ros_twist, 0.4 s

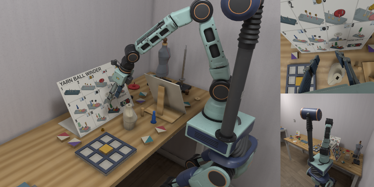R 493 258 167, 37 10 -92, 24 -97 0, 66. Base. Camera -394 1052 832, 58 -66 -48, -74 -67 3

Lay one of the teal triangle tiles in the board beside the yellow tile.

twist: {linear: {x: 0.096, y: -0.208, z: 0.037}, angular: {x: -0.02, y: 0.00, z: 0.13}}
gripper: {position: 0.066}
cmd_vel: {linear: {x: 0.000, y: 0.000}, angular: {z: 0.000}}
